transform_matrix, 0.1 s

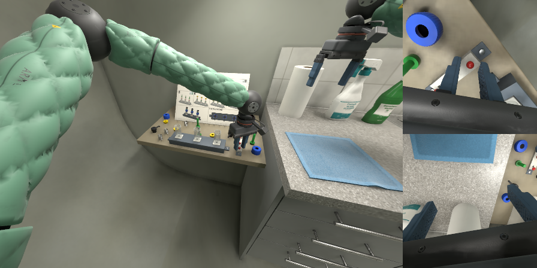R 599 -486 301, 0 0 -100, 0 100 0, 110. L 597 -221 27, 0 0 -100, -27 96 0, 28. Camera 149 -13 428, 81 -6 -58, -8 -100 0
right matrix: -1.000 0.000 -0.001 0.599 0.000 1.000 0.002 -0.486 0.001 0.002 -1.000 0.301; gripper: 0.110
left matrix: -0.963 -0.270 -0.001 0.597 -0.270 0.963 0.001 -0.221 0.001 0.001 -1.000 0.027; gripper: 0.028

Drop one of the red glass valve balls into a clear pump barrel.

right matrix: -1.000 -0.001 -0.001 0.598 -0.001 1.000 0.003 -0.487 0.001 0.003 -1.000 0.302
left matrix: -0.963 -0.270 -0.002 0.596 -0.270 0.963 0.003 -0.220 0.001 0.003 -1.000 0.025; gripper: 0.009
